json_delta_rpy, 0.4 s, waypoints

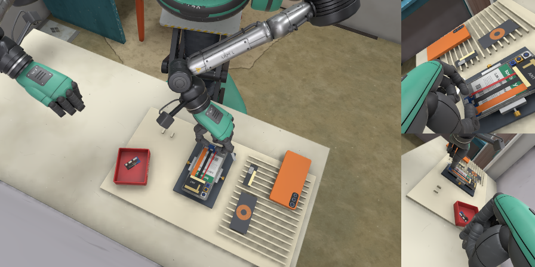R 536 -207 129, 5 19 -98, 27 94 20, 0, tips 21 44 80, 18 47 124, 6 44 74, -10 40 67, -23 39 60. L 548 123 45, 14 -3 -99, -25 -97 0, 6, tips 18 -32 106, 18 -62 108, 6 -43 74, -10 -40 66, -21 -39 60. Base. Camera 836 132 720, -43 -6 -90, -18 98 2

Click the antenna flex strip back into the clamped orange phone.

{"right": {"position": {"x": 0.0, "y": -0.2, "z": 0.0}, "thumb": {"thumb_x": 0.0, "thumb_y": 0.1, "thumb_z": 0.1}, "index": {"index_x": -0.2, "index_y": 0.8, "index_z": 0.6}, "middle": {"middle_x": 0.0, "middle_y": 0.0, "middle_z": -0.1}, "ring": {"ring_x": 0.0, "ring_y": 0.0, "ring_z": -0.1}, "little": {"little_x": 0.2, "little_y": -0.1, "little_z": 0.2}}, "left": {"position": {"x": 2.5, "y": 6.9, "z": -11.1}, "thumb": {"thumb_x": 0.0, "thumb_y": 0.0, "thumb_z": 0.6}, "index": {"index_x": -0.1, "index_y": -0.1, "index_z": 0.1}, "middle": {"middle_x": 0.4, "middle_y": 0.0, "middle_z": 0.0}, "ring": {"ring_x": -0.5, "ring_y": 0.0, "ring_z": -0.1}, "little": {"little_x": 0.3, "little_y": -0.3, "little_z": 0.1}}}
